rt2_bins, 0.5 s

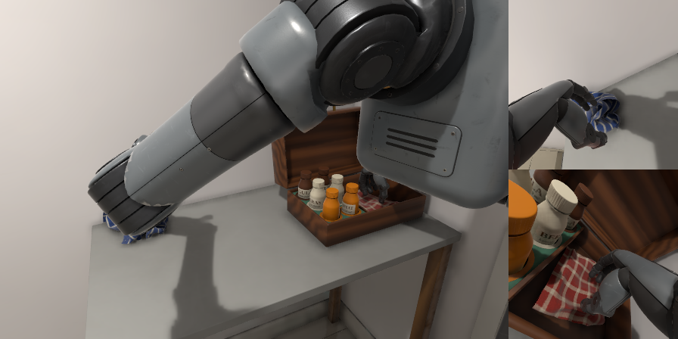R 394 -321 63, -3 -15 -99, 98 -19 0, 44, tips 17 16 124, 26 77 124, 6 77 124, -15 77 121. L 681 274 94, 0 -1 -100, -100 -8 0, 56, tips 17 -11 123, 27 -83 125, 6 -83 124, -16 -83 121. Camera -134 461 537, 77 -50 -40, -56 -83 -3

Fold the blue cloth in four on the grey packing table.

0 138 140 212 103 132 128 137 128 128 128 128 128 128 128 128 128 128 128 128 128 128 128 128 128 128 106 128 128 128 128 128 128 128 128 128 128 128 128
